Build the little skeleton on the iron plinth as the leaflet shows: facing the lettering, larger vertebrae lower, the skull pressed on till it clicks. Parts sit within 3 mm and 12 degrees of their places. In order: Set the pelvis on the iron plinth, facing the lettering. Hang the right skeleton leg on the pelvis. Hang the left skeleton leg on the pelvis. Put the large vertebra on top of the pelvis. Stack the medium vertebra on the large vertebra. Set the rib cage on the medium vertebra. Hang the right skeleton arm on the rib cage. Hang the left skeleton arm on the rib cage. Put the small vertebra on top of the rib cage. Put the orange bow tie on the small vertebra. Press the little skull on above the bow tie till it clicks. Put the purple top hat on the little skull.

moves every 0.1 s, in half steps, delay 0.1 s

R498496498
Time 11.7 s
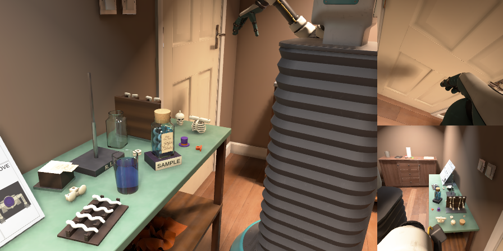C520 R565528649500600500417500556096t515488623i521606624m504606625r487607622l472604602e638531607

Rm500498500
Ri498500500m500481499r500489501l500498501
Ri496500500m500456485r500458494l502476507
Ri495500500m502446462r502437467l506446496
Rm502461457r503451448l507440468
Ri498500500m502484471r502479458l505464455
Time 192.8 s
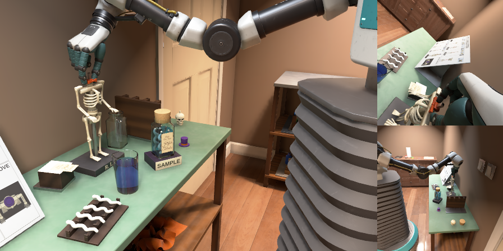C520 R434545455487599499462494408013t515527625i516567626m506543567r490541560l478541554e521519461

R502494498m500500502r500500502
R496490501m500500502r500500502l500500502
R489484504m500500502r500500502
R483478507m500500502r500500502
R480474509m500500502r500500502l501500501
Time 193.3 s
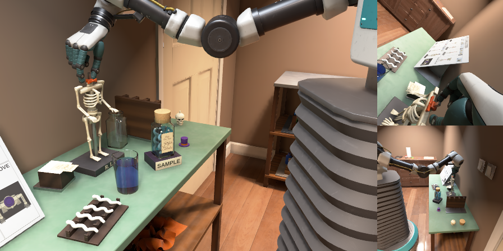C520 R432543456487599499462494408014t515527625i515567626m506543570r490541564l478540558e519515461

R478472510m500500502r500500502
R478472508m500500502
R487478506m500500502r500499501l500499501
Rm500500502
hold
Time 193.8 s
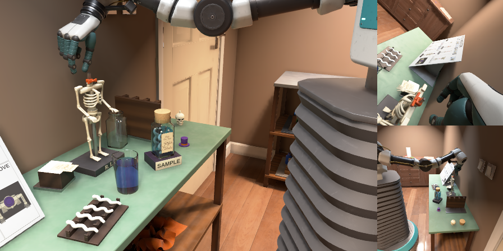C520 R427539458487599499462494408013t515527625i515567626m506543573r490540566l478539559e515504461

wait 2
Rt499496501i500506501m500500505
Rt499484502i500518502m499505523
Rt500471500i503529500m498529543
Rt500468497i506529497m498548543
Rt501477496i506520496m500549525
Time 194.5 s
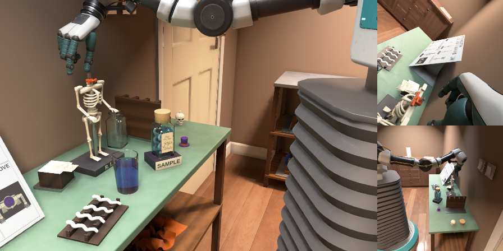C520 R427539459487599499462494408042t515511627i516586628m505550601r490540566l478539559e515504461

Ri506510498m502534506
Rm502519500
hold
hold
hold
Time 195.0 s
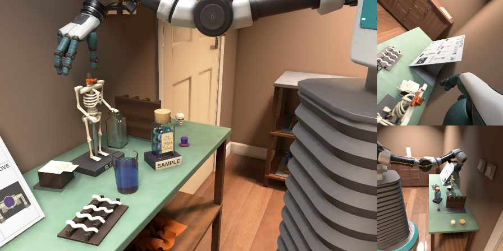C520 R427539459487599499462494408096t515488623i524606624m506606625r490540566l478539559e515504461

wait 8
R497490504500508500500t500515502i500492501m500492500
R496482513500514500500t500518502i500488501m500488500
R502476537500522500500t499516501i500487500m500488500
R514476559500526500500t499512500i500488500m500488500
R535488581498528498500t500507500i500488500m500488500
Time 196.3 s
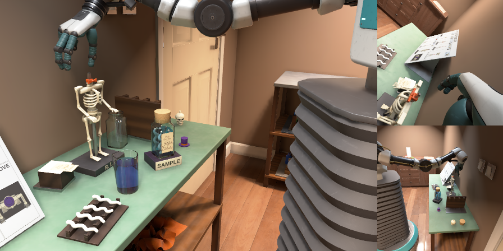C520 R427536463487599501452494412072t515506625i524592625m506593625r490540566l478539559e516504462

R551498594498526498500t500506500i500494500m500488500
R567512596498524498500i500495500m500495500
R571518593500524498500t500501500i500499500m500500499
R574526590500522498500t500505500i500496500m500499500r500500499l501500499
R574530588498520498500t500501500i500498500m500498500r500501500l501500500
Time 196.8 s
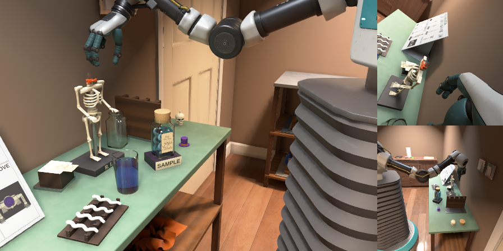C520 R442539488489599503433494426053t515514625i524581625m506582625r490540566l479539559e531522482

R575536586499518496500t500503500i500498500m500497500
R575540584499518496500t500499500m500499500r500500501l500500501
R573542581499518496500
R574546579499518496500
R576548580499518496500t500499500
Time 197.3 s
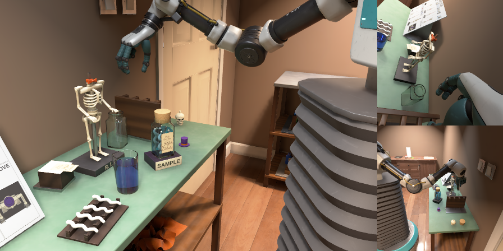C520 R458549507492600503423495436050t515515625i524580625m506580625r490540566l479539560e548527499

R574552577498516498500
R574554577498516498500
R571558575499516496500
R569560572499518496500
R567566570499518496500
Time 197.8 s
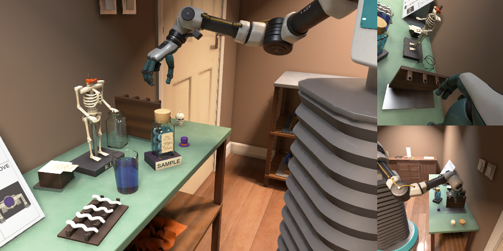C520 R477564528496600502414497449051t515514625i524580625m506580625r490540566l479539560e575518518

R564566568499516496500
R556566562499516496500
R548562553498514498500
R540556541498514498500
R528544527498512498500
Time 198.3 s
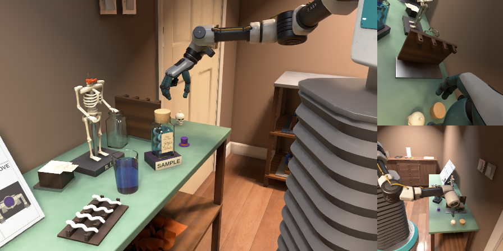C520 R490581543498600501408499460051t515514625i524580625m506580625r490540566l479539560e583514522

R518534515498512498500
R509518506500508498500
hold
hold
hold
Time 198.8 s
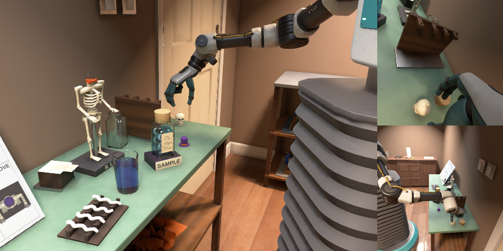C520 R492586545500600500406500466051t515514625i524580625m506580625r490540566l479539560e583516521

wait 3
R501496496
hold
hold
R500496498
hold
R499506496500502500500
R497522491500504500500
R496538485
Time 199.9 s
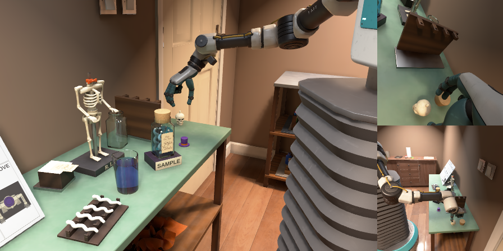C520 R491587545500600500406500466051t515514625i524580625m506580625r490540566l479539560e583519520

R499544480500504500500
R501540482
R502532488
R501520496
hold
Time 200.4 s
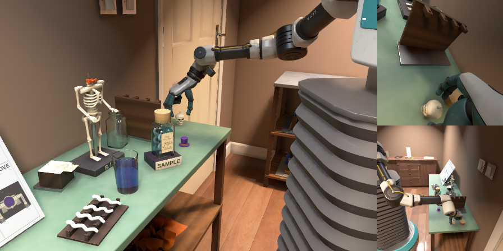C520 R491597542500600500405500468051t515514625i524580625m506580625r490540566l479539560e581526515

hold
R503496496
hold
Rt500505500i500495500m500495500
hold
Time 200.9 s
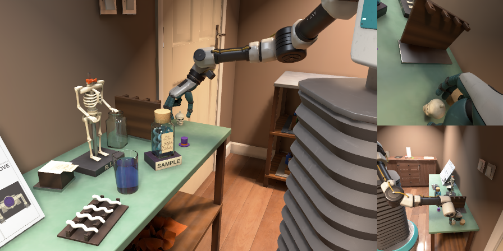C520 R491598542500600500405500468050t515514625i524579625m506580625r490540566l479539560e581526515

Rt500505500i500495500m500495500
Rt500504500i500495500m500495500
Rt500504500i500495500m500495500
Rt500504500i500495500m500495500
Rt500505500i500495500m500495500
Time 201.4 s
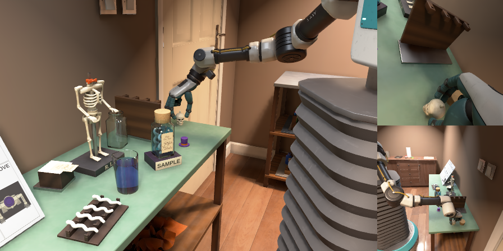C520 R491598542500600500405500468033t515522625i524570625m506570625r490540566l479539560e581526515

Rt500505500i500495500m500495500
Rt500502500i500499500m500499500
Rt501510498i499496499m500497499r500500498l500500499
Rt501518495i499493498m500493497r500500497l500500497
Rt502523493i498490497m500490496r500500497l501500497
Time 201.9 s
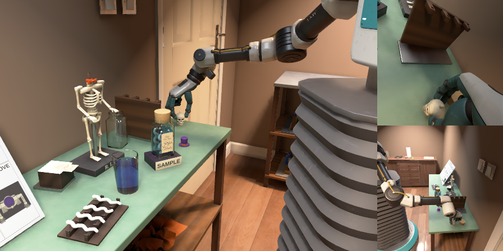C520 R491598542500600500405500468029t515524625i524568626m506568625r490540565l479539558e581526515

R500494498t502521494i498489497r500500497l501501497
R501476496500498500500t502522494i498487497m500488496r500500497
R501456494500494500500t501515496i499490497m500492497r500500497l500500498
R498434486500488500500r500500497l500500498
R494420473500482500500i499491498l500500498
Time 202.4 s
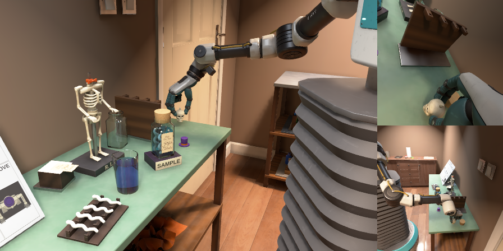C520 R491593542500600500406500466028t515524624i524567625m506568625r490540561l479540555e582524517

R487410455498478500500r500501497l500501498
R480406440498474502500
R474406429496474501500
R468408424496472499500m500493498r500501499l500501498
R463414419496472499500
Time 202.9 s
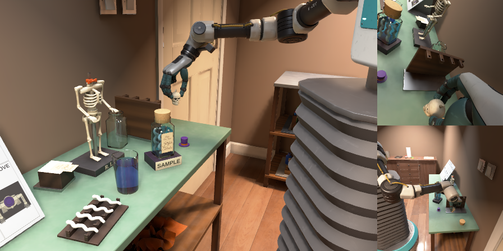C520 R485570527500600498416499446028t515524624i524567626m506568625r490541557l478541552e581512522

R457418418496474499500r499501499
R454422415496474499500r499501499
R450424414496474499500
R448428414498474500500
R446432414498476500500
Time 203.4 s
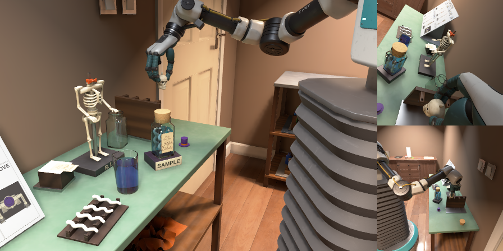C520 R475553509501600496428497431028t515524624i524567626m506568625r490542556l478542551e569520515

R444436413500478500500
R440438411500478500500
R438440410502478500500
R438442408502480500500
R440446409502482500500
